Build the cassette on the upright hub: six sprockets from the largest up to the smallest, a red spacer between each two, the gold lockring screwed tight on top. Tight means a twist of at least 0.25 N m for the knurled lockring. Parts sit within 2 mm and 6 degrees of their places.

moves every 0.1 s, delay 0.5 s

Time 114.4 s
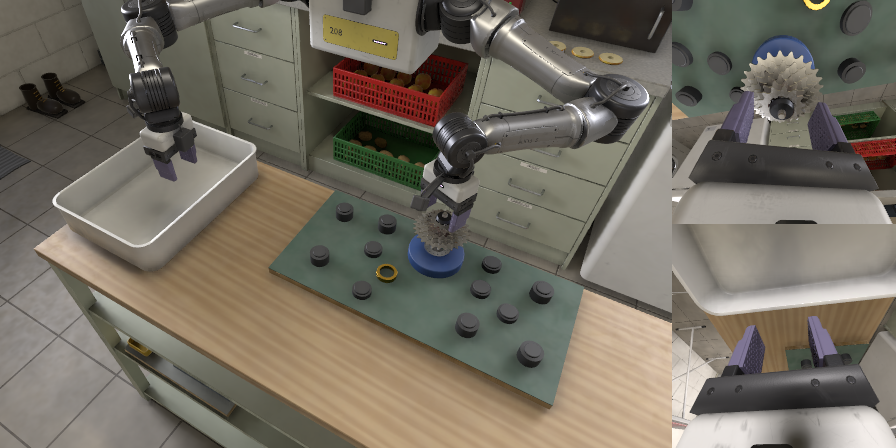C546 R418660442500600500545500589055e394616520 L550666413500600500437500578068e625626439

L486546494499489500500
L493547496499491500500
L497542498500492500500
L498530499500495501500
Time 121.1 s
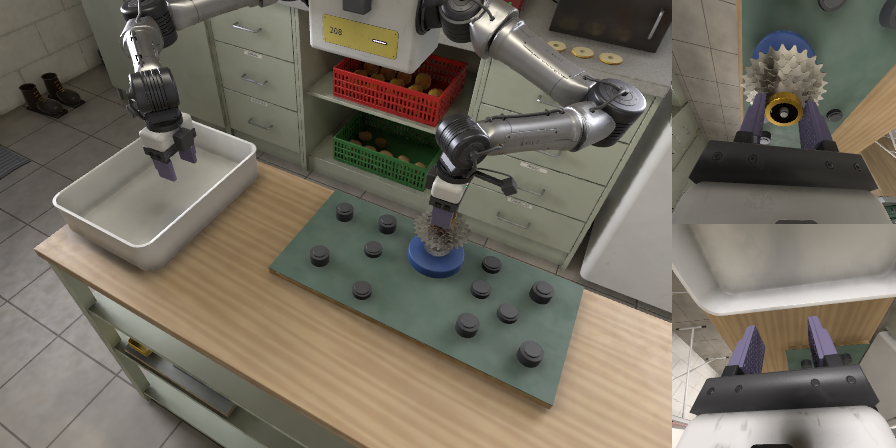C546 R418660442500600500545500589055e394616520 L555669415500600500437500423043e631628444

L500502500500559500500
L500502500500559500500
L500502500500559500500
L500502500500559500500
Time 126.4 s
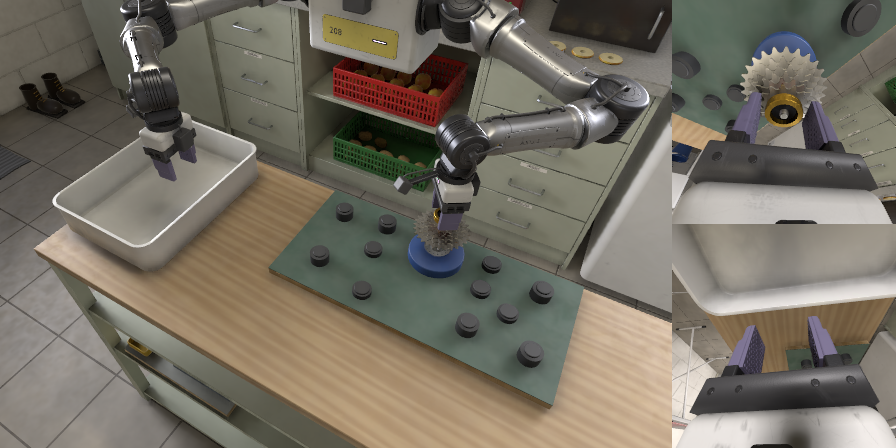C546 R418660442500600500545500589055e394616520 L555669415500600500475500597053e631626444

L500500500500441500500
L500500500500441500500
L500500500500440500500
L500500500500440500500
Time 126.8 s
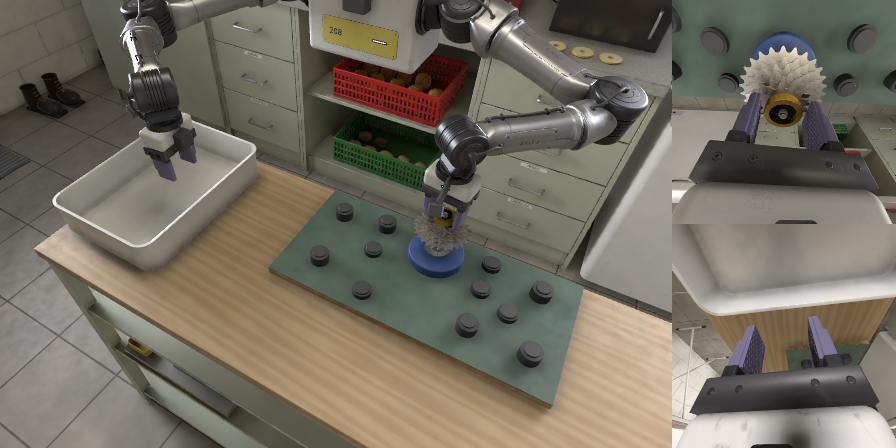C546 R418660442500600500545500589055e394616520 L555669415500600500410500544053e631626444

L500500500500441500500
L500500500500441500500
L500500500500442500500e500499500
L500500500500460500500
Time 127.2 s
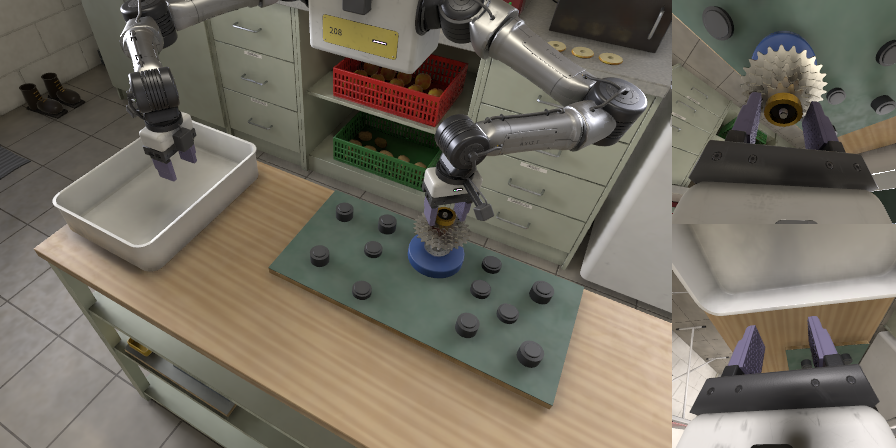C546 R418660442500600500545500589055e394616520 L555669415500600500408500461053e631627444

L500500500500483500500
hold
hold
L500500500500500500477
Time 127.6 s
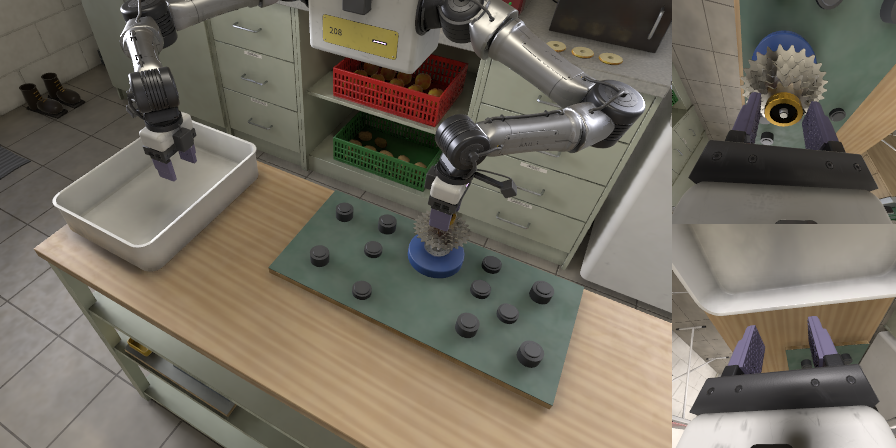C546 R418660442500600500545500589055e394616520 L555669415500600500469500405053e631628444

hold
hold
hold
hold
hold
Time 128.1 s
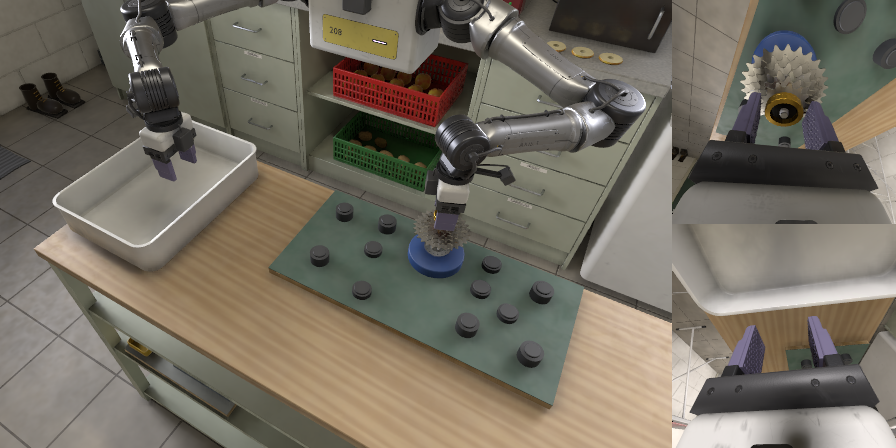C546 R418660442500600500545500589055e394616520 L555670415500600500484500401053e631628444

hold
hold
L500500500499502500500
L500500500500520500500
L500500500500542500500
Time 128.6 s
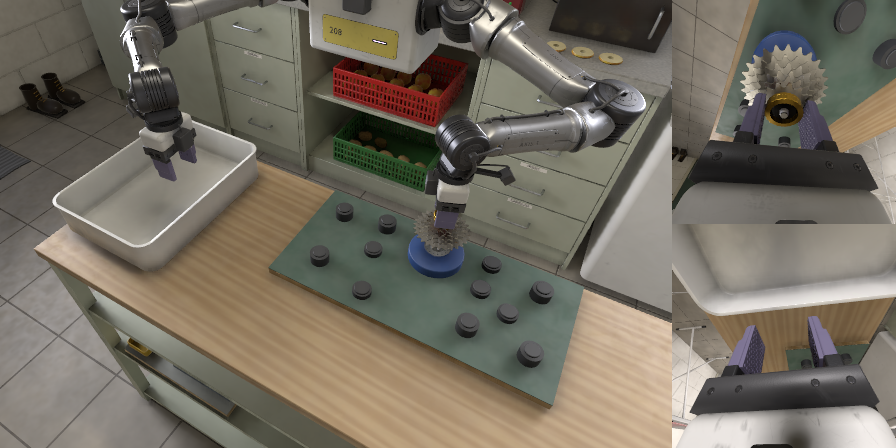C546 R418660442500600500545500589055e394616520 L555670415500600500484500401042e631628444

L500500500500555500500
L500500500500559500500
L500500500500560500500
L500500499500559500500
L500500499500559500500
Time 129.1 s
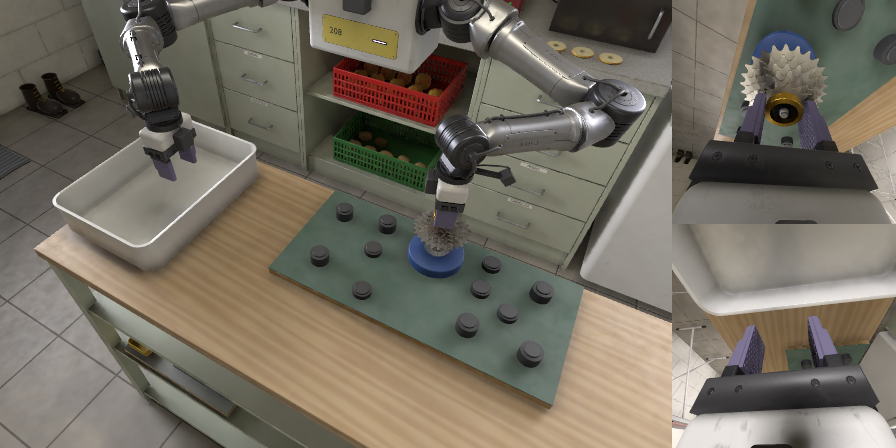C546 R418660442500600500545500589055e394616520 L555670415500600500465500406042e631628444

L500500499500559500500
L500500499500560500500e500495499
L499500499500560500500
L499500499500559500500
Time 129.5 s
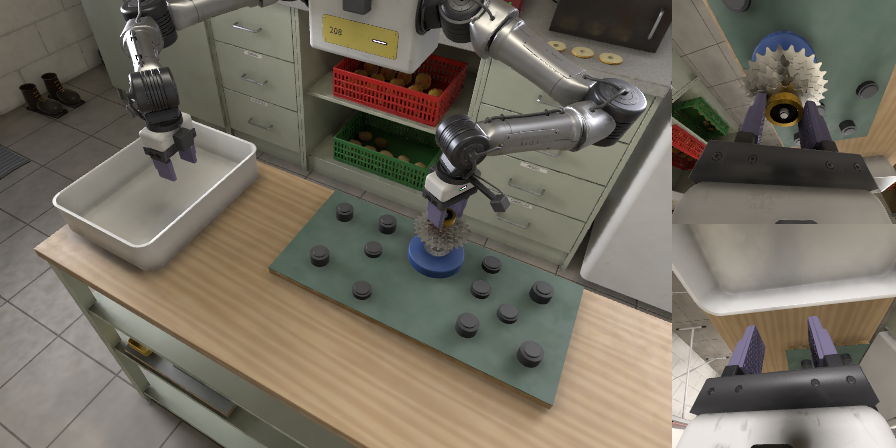C546 R418660442500600500545500589055e394616520 L555670416500600500407500464042e631627444

L499500499500559500500
L499500500500560500500
L499500500500560500500
L499500500500560500500
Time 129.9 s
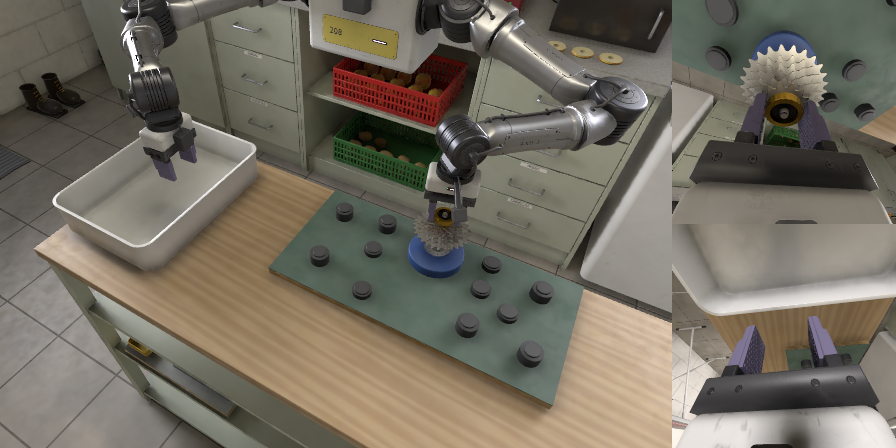C546 R418660442500600500545500589055e394616520 L555670415500600500412500547042e631626444

L499500500500559500500
L499500500500559500500
L499500500500560500500
L499500500500560500500e500496499
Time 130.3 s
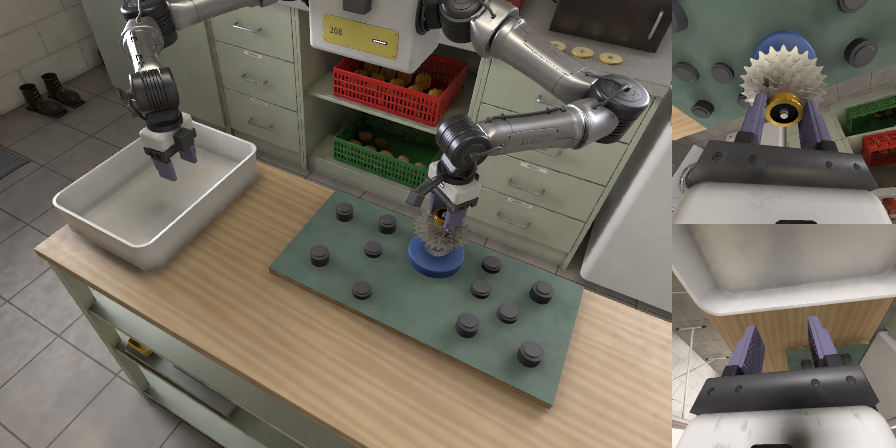C546 R418660442500600500545500589055e394616520 L555670415500600500478500598042e631625444

L499500501500560500500
L499500501500559500500
L499500501500559500500
L499500501500560500500
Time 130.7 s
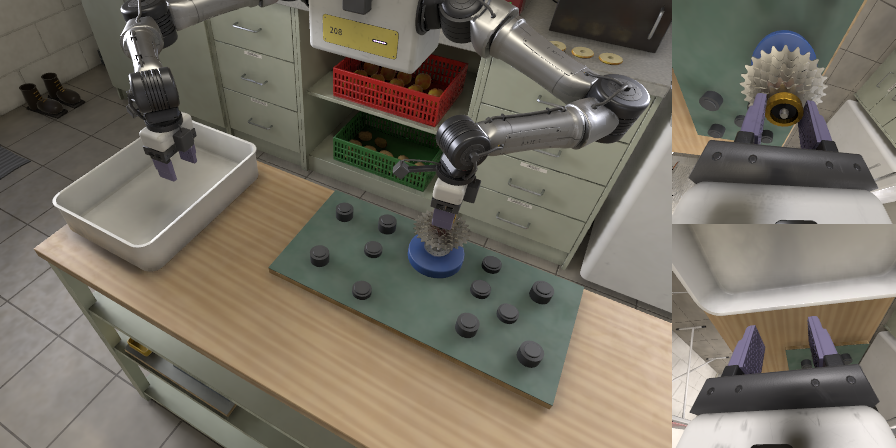C546 R418660442500600500545500589055e394616520 L555670415500600500560500580042e631625444

L500500501500560500500
L500500501501559500500
L500500501501558500500
L500500501500540500500
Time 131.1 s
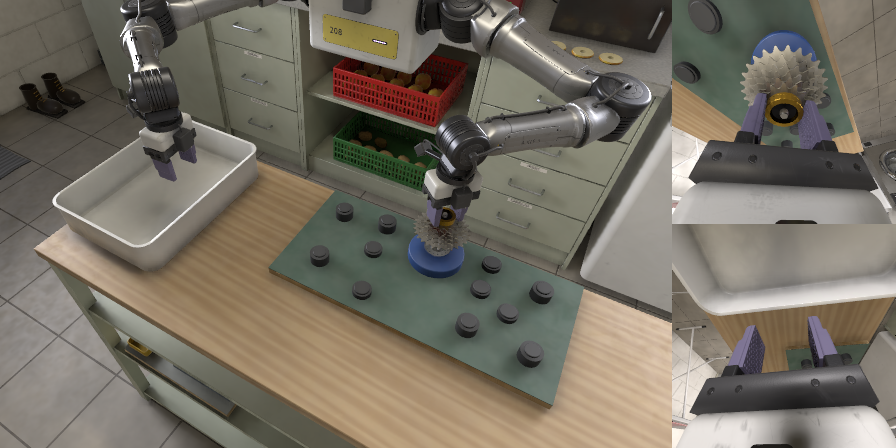C546 R418660442500600500545500589055e394616520 L555670415500600500600500496042e631624444

L500500501500517500500
hold
L500500500500500500500
hold
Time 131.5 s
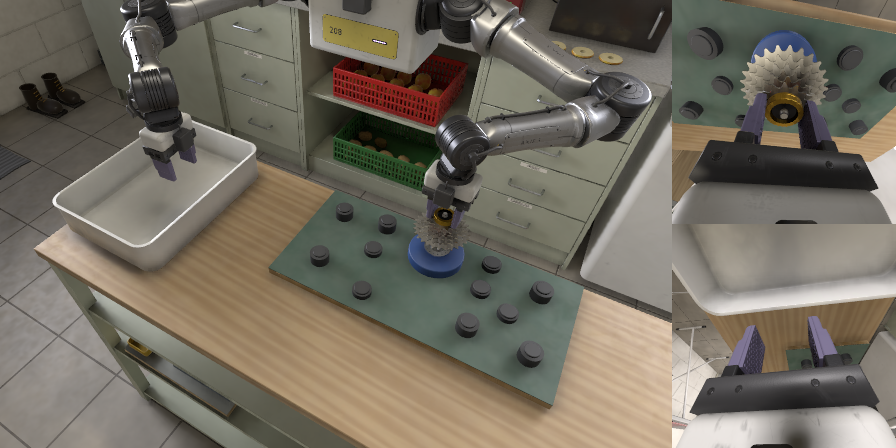C546 R418660442500600500545500589055e394616520 L555670415500600500571500429042e631624443

L500500500500500500511
hold
hold
hold
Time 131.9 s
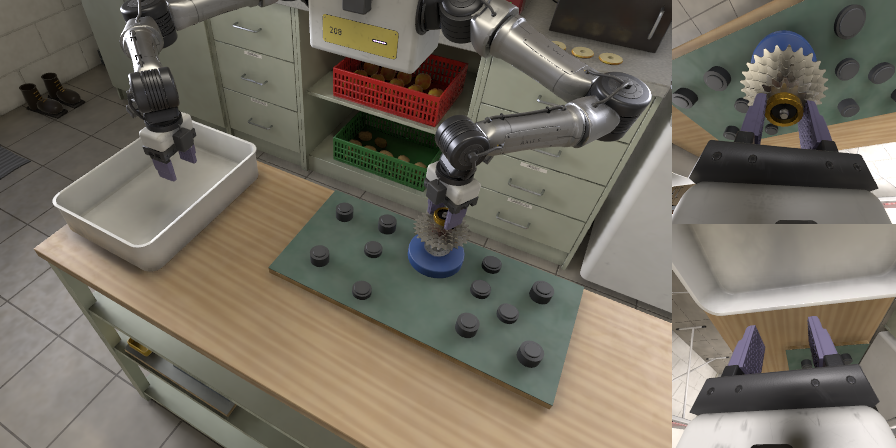C546 R418660442500600500545500589055e394616520 L555670415500600500550500414042e631624443

L500500500500498500500
L500500500500480500500
L500500500500457500500e501498500
L500500500500443500500
L500500500500439500500
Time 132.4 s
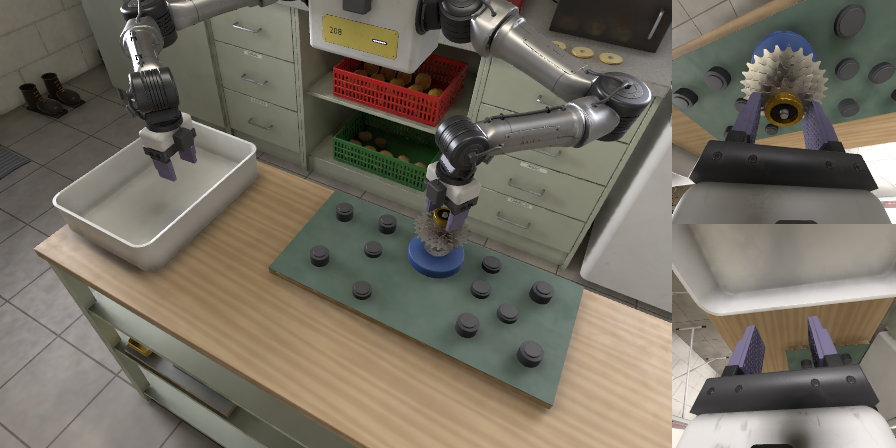C546 R418660442500600500545500589055e394616520 L555670415500600500550500414053e631624443

L500500500500439500500
L500500500500439500500
L500500500500439500500
L500500500500439500500
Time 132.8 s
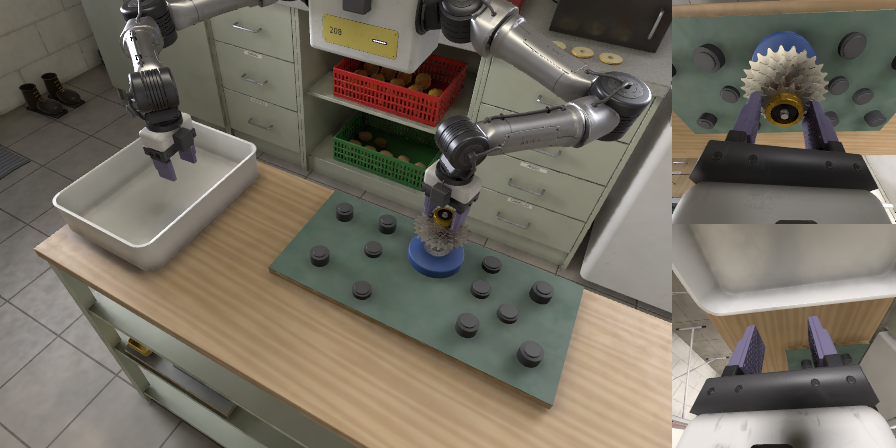C546 R418660442500600500545500589055e394616520 L555670415500600500586500449053e631624443

L500500500500439500500
L500501501500439500500e500499500
L500500500500439500500
L500499500500439500500
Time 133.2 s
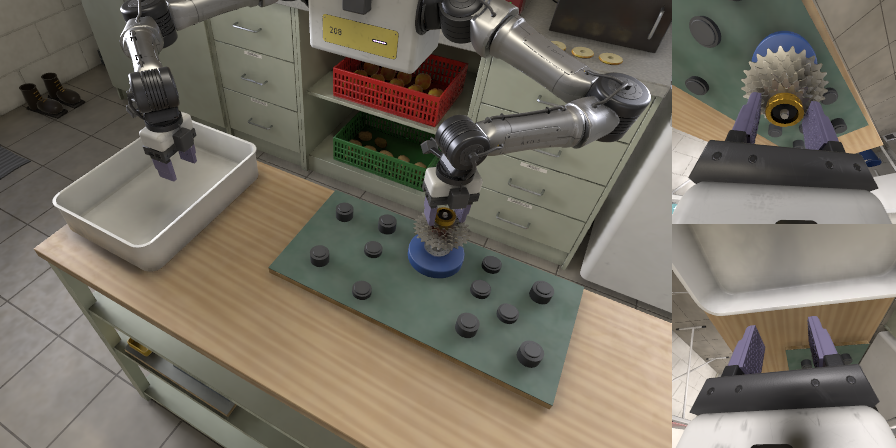C546 R418660442500600500545500589055e394616520 L555670415500600500594500535053e631625444

L500500500500439500500
L500501500500439500500
L500500500500438500500
L500500500500438500500
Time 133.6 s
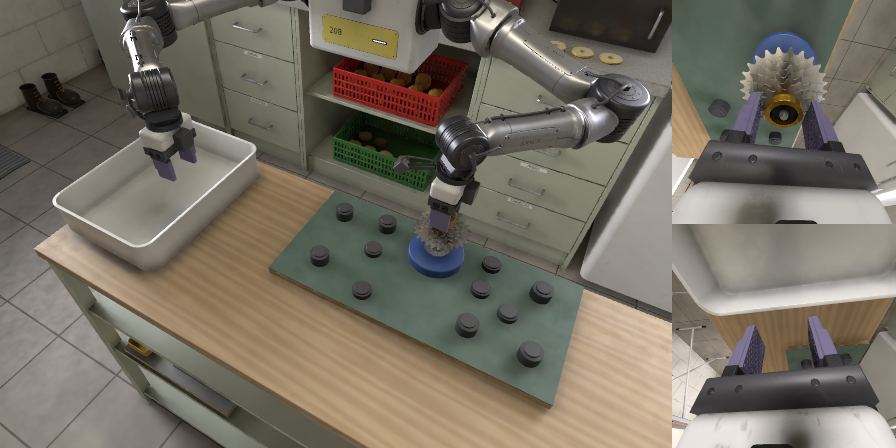C546 R418660442500600500545500589055e394616520 L555670415500600500532500595053e631625444

L500500500500439500500
L500500500500439500500e501499500
L500500500500439500500
L500500500500439500500
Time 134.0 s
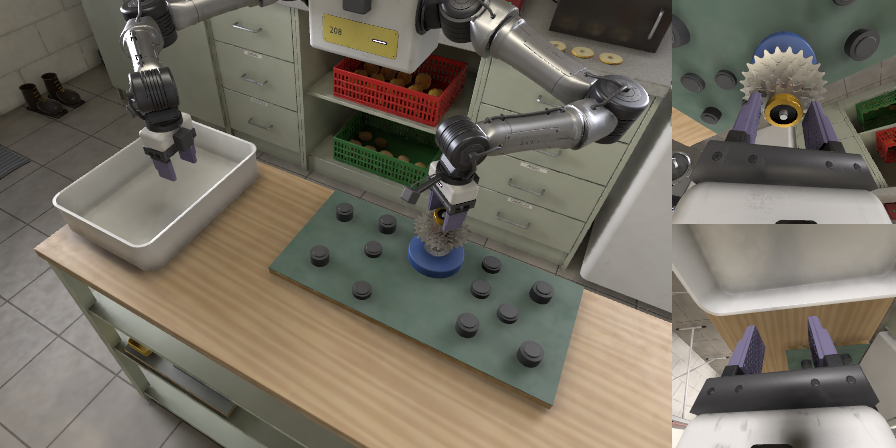C546 R418660442500600500545500589055e394616520 L555670415500600500447500585053e631626444

L500500500500439500500
L500500500500439500500
L500500500500439500500
L500500500500439500500
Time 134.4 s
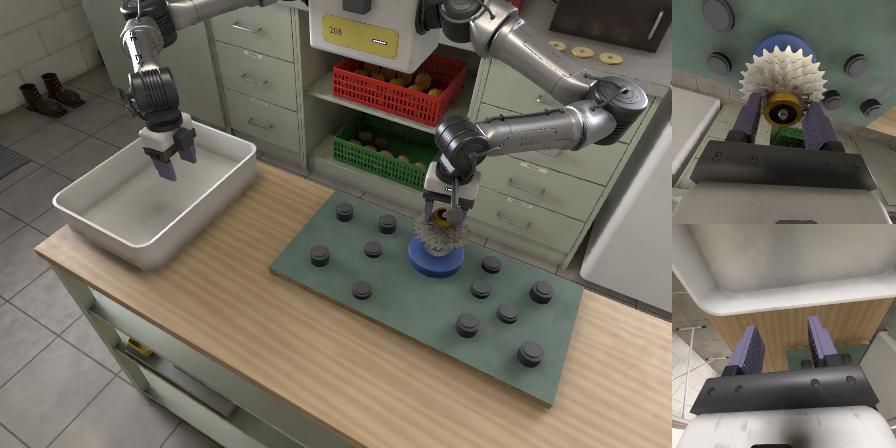C546 R418660442500600500545500589055e394616520 L555670415500600500401500512053e631626444

L500500500500439500500
L500500500500440500500e501499500
L500500500500458500500
hold
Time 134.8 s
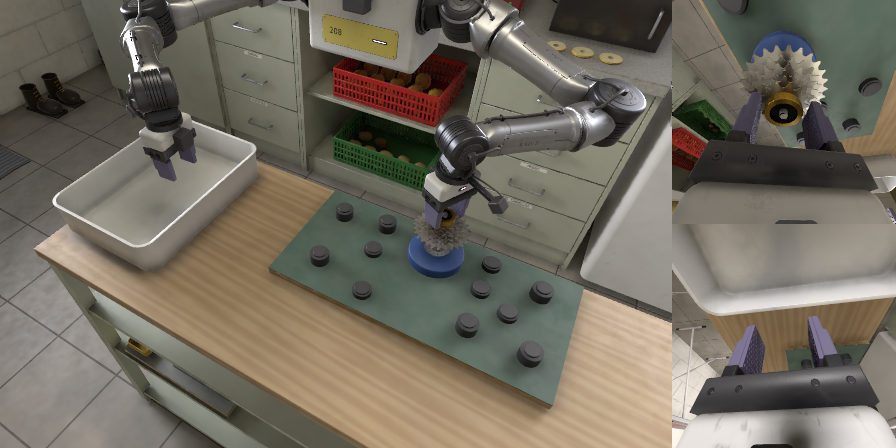C546 R418660442500600500545500589055e394616520 L555670415500600500427500431053e631628444

L500500500500497500500
L500500500
L500500500500500500477
hold
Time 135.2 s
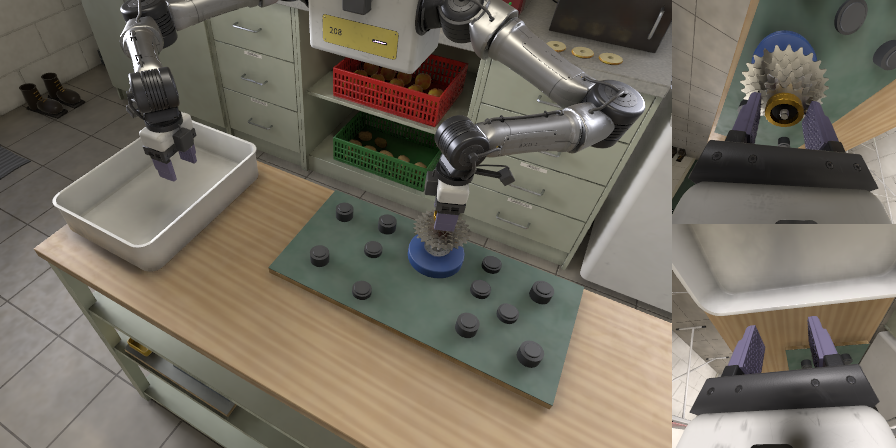C546 R418660442500600500545500589055e394616520 L555670415500600500497500400053e631628444

hold
hold
hold
hold
L500500500500502500500
